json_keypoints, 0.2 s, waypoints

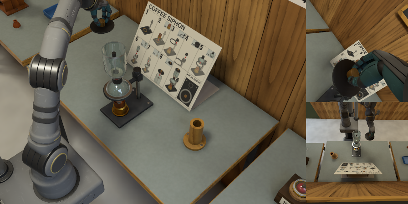R 493 279 379, 0 0 -100, 98 21 0, 17, tips 13 23 104, 18 54 105, 4 53 105. Base. Camera -95 -635 1178, 44 48 -76, 74 -68 0
{"arm": {"points": [492.9, 278.8, 498.6, 475.0, 275.2, 378.5, 511.6, 283.0, 378.7], "thumb": [12.5, 23.4, 104.0], "index": [17.6, 53.7, 105.4], "middle": [3.7, 53.0, 104.8]}, "base": [0.0, 0.0, 0.000]}

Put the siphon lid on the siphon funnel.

{"arm": {"points": [471.9, 221.8, 528.0, 461.2, 219.9, 407.9, 483.5, 224.2, 408.0], "thumb": [14.4, 38.5, 99.6], "index": [16.9, 42.4, 101.5], "middle": [3.3, 49.4, 103.0]}, "base": [-0.2, 0.0, 0.000]}
